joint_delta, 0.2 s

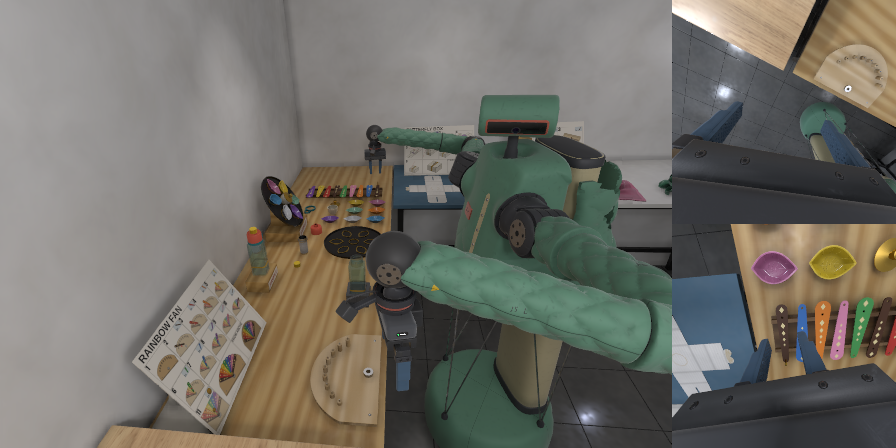R joints 108 119 -99 106 -96 99 81, 325 -880 157, 0 1 -100, 100 -8 0, 38. L joints 8 100 10 111 106 -103 23, 555 613 383, 0 0 -100, 0 -100 0, 110. Torso joints 598. Base. Camera 668 1114 934, -5 -88 -47, -99 9 -7

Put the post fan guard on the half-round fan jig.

R477503493471495466524500 L499501500500500500500500 B500500500
